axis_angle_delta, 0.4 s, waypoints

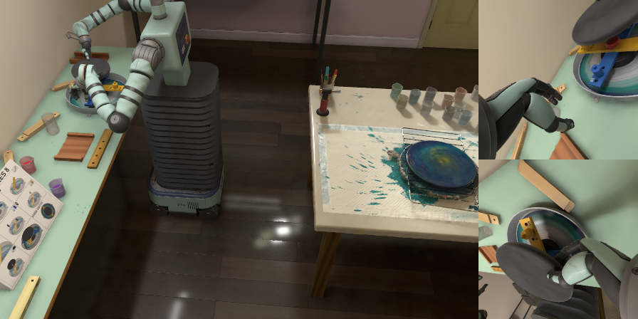R 483 -104 150, -47 88 -5, 2 -4 -100, 8, tips 13 26 104, 18 47 104, 4 48 104. L 393 239 162, 1 0 -100, -94 34 -1, 41, tips 12 -13 105, 17 -66 105, 3 -66 105. Base. Camera -501 1793 1376, 6 -70 -71, -100 -9 0

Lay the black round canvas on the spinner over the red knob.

right position: -0.6 3.4 -1.2; rotation: 0.02 -0.05 1.00 6.7; gripper: 0.0; thumb: 0.2 2.5 -1.1; index: -0.1 -1.0 -0.4; middle: 0.0 -0.4 -0.1
left position: 0.0 0.1 0.0; rotation: -0.67 -0.72 -0.20 0.1; gripper: 4.1; thumb: 0.0 0.0 0.0; index: 0.0 0.0 0.0; middle: 0.0 0.0 0.0
base: 0.0 0.0 0.0
